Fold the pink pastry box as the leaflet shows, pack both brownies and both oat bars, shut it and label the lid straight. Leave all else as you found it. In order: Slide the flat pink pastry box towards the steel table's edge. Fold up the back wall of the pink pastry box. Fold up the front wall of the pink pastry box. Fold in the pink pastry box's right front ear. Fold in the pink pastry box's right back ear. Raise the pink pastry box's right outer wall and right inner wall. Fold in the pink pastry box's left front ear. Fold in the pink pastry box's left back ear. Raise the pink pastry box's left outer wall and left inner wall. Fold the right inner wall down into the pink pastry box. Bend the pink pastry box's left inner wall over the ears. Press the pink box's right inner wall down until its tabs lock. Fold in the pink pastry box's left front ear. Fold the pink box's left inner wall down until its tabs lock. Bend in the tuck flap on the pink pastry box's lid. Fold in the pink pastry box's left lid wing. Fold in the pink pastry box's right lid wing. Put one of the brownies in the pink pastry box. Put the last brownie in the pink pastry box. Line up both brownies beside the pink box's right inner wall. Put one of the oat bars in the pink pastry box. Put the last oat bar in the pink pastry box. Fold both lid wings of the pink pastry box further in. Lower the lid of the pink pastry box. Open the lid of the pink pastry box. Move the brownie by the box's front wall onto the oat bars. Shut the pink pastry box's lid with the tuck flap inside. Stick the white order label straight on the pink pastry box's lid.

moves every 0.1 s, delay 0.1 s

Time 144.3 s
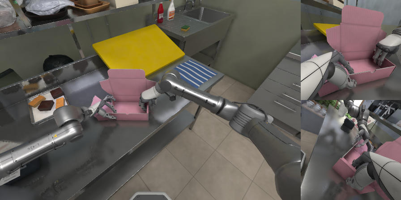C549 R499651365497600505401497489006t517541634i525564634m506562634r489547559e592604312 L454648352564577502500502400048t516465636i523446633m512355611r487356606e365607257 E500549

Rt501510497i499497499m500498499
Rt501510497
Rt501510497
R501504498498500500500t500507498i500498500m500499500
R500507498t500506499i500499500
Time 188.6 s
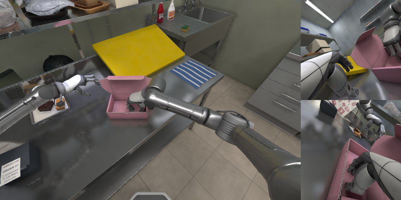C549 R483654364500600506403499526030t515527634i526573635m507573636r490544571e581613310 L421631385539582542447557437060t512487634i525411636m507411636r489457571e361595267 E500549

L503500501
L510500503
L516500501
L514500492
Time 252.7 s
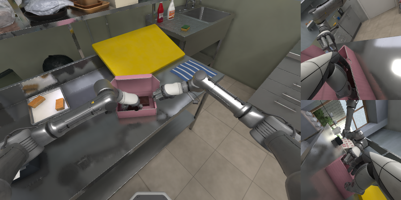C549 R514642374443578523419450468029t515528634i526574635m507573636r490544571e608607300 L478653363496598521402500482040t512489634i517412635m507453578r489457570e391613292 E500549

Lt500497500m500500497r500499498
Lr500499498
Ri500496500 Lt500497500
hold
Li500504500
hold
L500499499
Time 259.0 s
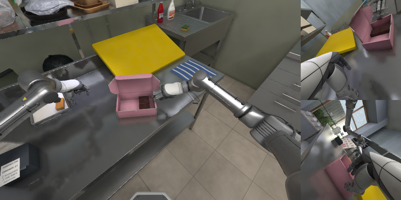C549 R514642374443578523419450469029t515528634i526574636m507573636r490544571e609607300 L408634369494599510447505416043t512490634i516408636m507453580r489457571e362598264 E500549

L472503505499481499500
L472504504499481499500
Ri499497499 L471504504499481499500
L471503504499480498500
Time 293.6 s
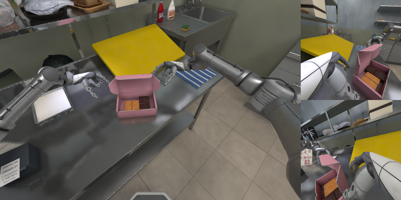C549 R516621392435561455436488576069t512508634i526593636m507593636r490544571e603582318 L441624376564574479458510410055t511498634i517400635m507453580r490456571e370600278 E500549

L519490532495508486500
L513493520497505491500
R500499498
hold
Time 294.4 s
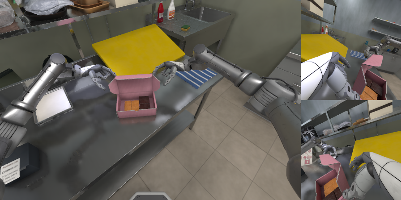C549 R516621392435561455436488576069t512508634i526593636m507593636r490544571e603582318 L447620386572561468452511413055t511498634i517400635m507453580r490456571e382601295 E500549

R501499499 L501499499
hold
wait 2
R497499498 L503499497t501495500i500504500
R494499496 L506499495t501494500i500506500
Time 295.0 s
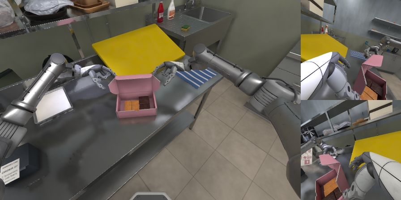C549 R516621392435561455436488576069t512508634i526593636m507593636r490544571e603582318 L447620386572561468452511413055t511498634i517400635m507453580r490456571e382601295 E500549

R491499495499500500500 L508500493t500498500i499501500
R491499495 L508500493t500491500i500509500m500500499r500500499
R491499494 L510499494t500498500i500502500m500500501r500500501
R492499492 L511499495t500493500i500506500m500499500r499500500
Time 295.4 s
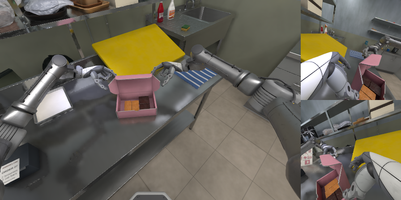C549 R512621391435561454436489576069t512508634i526593636m507593636r490544571e602582318 L450621384572561468452511413043t512490634i516408635m507453579r490456570e382602293 E500549

R492499491 L512499494499500500500t500502500i500497500m500500501r500500501
R491498491 L512499494t500502500
R490498493 L512498495t500503500i500497500
R489499494 L512499496
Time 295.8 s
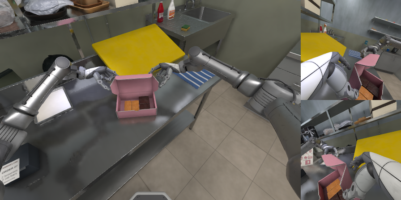C549 R509621388435561454436489576070t511507634i526593636m507593636r490544571e603583318 L454621383572561468452510413044t512491634i516407635m507453580r489456571e382603293 E500549

R488499495t500502500 L512499497t500502500
R488499496 L513499499
R489499497t501503500e491497506 L513499500
R489499498e491497505 L512499501
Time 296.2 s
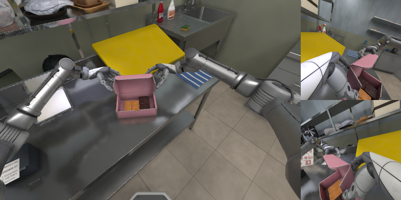C549 R504621387435561454436489576071t511506634i526593636m507593636r490544571e602583318 L459621382572561467452510413047t511493634i516406635m507453581r489456572e383604293 E500549

Rt501504500 Lt500499501
Lt500498501
Rt501504500
Lt501497500
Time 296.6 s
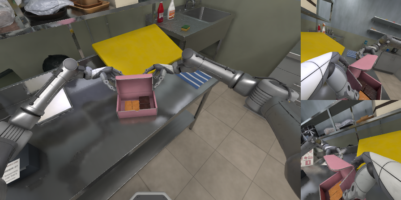C549 R501621387435561454436489576070t511507634i526593636m507593636r490544571e600582319 L462621383572561467452510413048t511494634i516406635m507453580r489456572e385604294 E500549

Rt501505500
R499499499t500502500i500499500m500498500 L502499499t500503500i500502500
R495499499t500501500i500495500m500494500 L506499500i500505500
R492499499t500499500i500492500m500491500 L509500501i500508500
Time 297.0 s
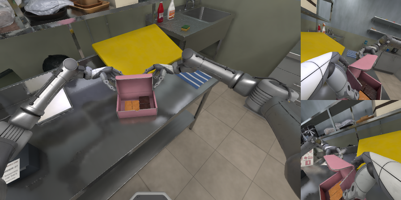C549 R501621387435561454436489576069t511507634i526593636m507592636r490544571e600582319 L462621383572561467452510413048t511495634i516408635m507453580r489456572e385604294 E500549

R491499500t500501500i500490500m500490500 L511501501t500502500i500510500
R492500501t500501500i500490500m500490500 L510500502t500502500i500511500
R493500501i500489499m500489499 L509500503i500511500
R494500502i500489500m500489500 L507500504t500501500i500511500
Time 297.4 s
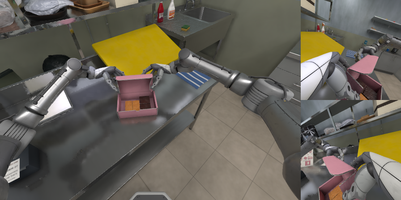C549 R497621387435561454436489576059t511504634i526580636m507579636r490544571e598582321 L465621384572561467452510413047t510500634i516420636m507453580r489456572e387604296 E500549

R494500502i500489500m500489500 L506501504i500511500
R495501502i500502500m500490500 L505500503t500499500i500511500
R497501502m500494500 L504500503t500499500i500506500
R497501502m500495500 L502500503t500498500i500502499
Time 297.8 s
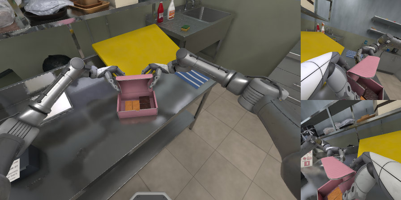C549 R495622389435561454436489576049t511504634i526573636m507565636r490544571e595583322 L467621386572561467452510413044t510503633i516433636m507453580r489456572e389604298 E500549

R498500502t501511500i499492499m500498498r500500499 L502501502t500489501i501506497m500500498r500500499
Rt501518500i499487498m499495497r500500497 L502501502t501488501i501506498m500500497r500500497
R501500501t501523499i499486497m499494496 L501500501t501490501m500500497
Rt500517499r500500497 L500500500t500493501i501505499m500500497r500500497
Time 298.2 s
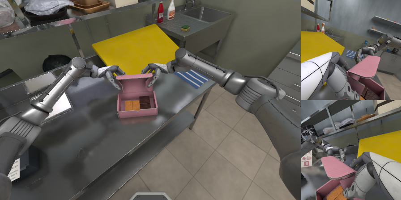C549 R494622390435561454436489576033t513514634i525568634m506560633r490544569e593583322 L468622387572561467452510413036t511498634i517437634m507453578r489456569e390604299 E500549

R502499499t500516497i498485497m500491498r500500497 L499500499t500494500i501505499
R503499498t499512497i498485497m500491499r500500497 L499500498t500493500i501506499m500500498r500499498
Rt499511498i498485497m500490499r500500497 L499499498t499493500i500506498m500500498r500499498
Rt498511498i498487497m499491498r500501497 L500499498t500491500i501509498m500500498
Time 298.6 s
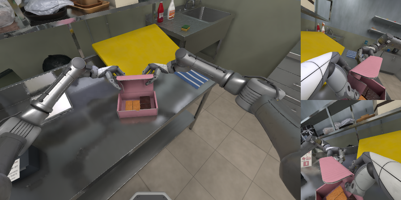C549 R495622390435561455437489577011t515527633i525558634m507551632r490544565e593583322 L467622387572561468452510413031t511494634i518440634m507453575r489455566e390605298 E500549

Rt498512497m499491497r500501497 L500499498t499491500m500500498r500500498
Rt498513497 Lt499490500
Rt498513497r499501498 Lt499489499i501509498
Rt498513497 Lt500487499i502510498m500499499
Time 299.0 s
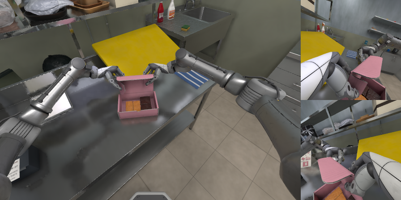C549 R495622390434561455437489577010t515527633i524556635m508550633r489545562e594583322 L467622387572561468452510413024t512490634i518445634m507453573r490455564e390605298 E500549

Rt497513497i499491497r500501499 Lt500485498i502512497m500499498r500499499
Rt497513497i499492497m498492496r500501499 Lt499484498i502514495
Rt497512497 Lt499484498i502515494m500500498r500499499
R502499498t496511497i498493497 Lt499485498i503514494r500500499
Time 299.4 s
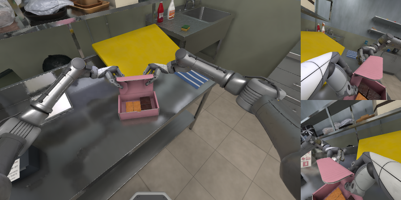C549 R495622390435561455437489577010t515527633i526555635m508550634r489546560e593583322 L467623387572561468452510413013t514481634i519451633m507452571r489455564e390605298 E500549

Rt496511498i498494498m498493496 Lt499484497i503514493r500500498
Rt496510498i499495498m498494496 Lt499483497i502515493m500500499
Rt496509498 Lt499482496i503515492m500499498r499499498
Rt495508498i499495498 Lt498484497i503516492
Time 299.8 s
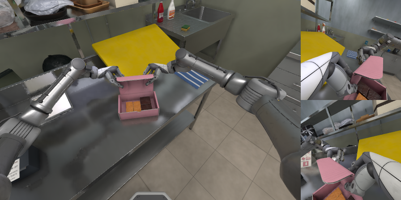C549 R495622390435561455437489577010t515526633i526556635m508549634r489546560e594583322 L467623387573561468453511412009t514476633i519451634m507452569r489454561e390605298 E500549

Rt496506499i499496499 Lt499486497i503515493
R502500497t498503500i499498500m499498499 L501498497t499494499i501507497
R503499495500498500500t500501500i500500499m500501500 L501497495500500500500t500501500i500501500m500501501r501501501
R505499493t500500499i500500499 L501497493i500499500
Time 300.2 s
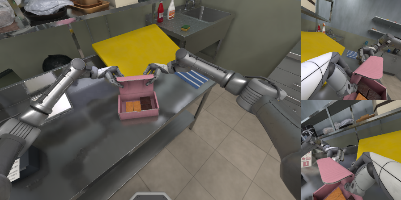C549 R495622390435561455437489577011t514526634i526556636m507549633r489546560e594583322 L468622386573561469453511412010t514477633i519450634m507451568r489454561e390605297 E500549

R506499492500498500500t500499499i500500499m501501500 L501497492500500501500t500501500
R507498492500498500500t500499500i499500500m500501500 L501497491500499501500i500501500
R508498491500498500500t500498500i500501499m500501499 L500498491500499500500t500500499i500501500
R510498492t499496500i500505499m500506499r500499502 L497498490t500503499i500497500m500500502r500500501
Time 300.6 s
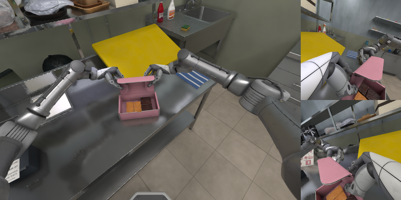C549 R497622386436561453435489575018t514523633i526560636m508553634r489546560e597583320 L468622383573561470455511412016t513481633i518445636m507452569r490455562e387606294 E500549

R511498492500498500500t499494500i500513500m500514500r500499505 L495498490500500500500t499506500i498487501m500501506r500501505
R514498493t499492500i500518499m499522500r500497507 L492498489500499500500t499509500i498479499m500500507r500501506
R518498493t498490500i499521498m499521501r500498507 L489498488t498511500i499472496m500500506r500501506
R522498496501499500500t498490500i499515499m499516501r500499505e510498496 L485498490500499500500t498510500i499479498m500501504r500501505
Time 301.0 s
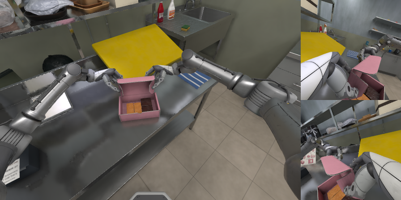C549 R502622384437561452434489574043t513515633i526576635m508572634r489544566e600584319 L465622380573561471455511411032t512489633i516429636m507453576r490456567e384606291 E500549

R525498499t499492500i500509501m500512501r500500503 L480498493500499500500t499508500i500487500m500500502
R526493504501501496500t499495500m500509500r500500502 L475499497i500495502m500500502
R524486507503506490500t500499500m500505500 L472500502501500500500t500501500
R520479509505509486500t500501500 L476501504503502501500t500499501
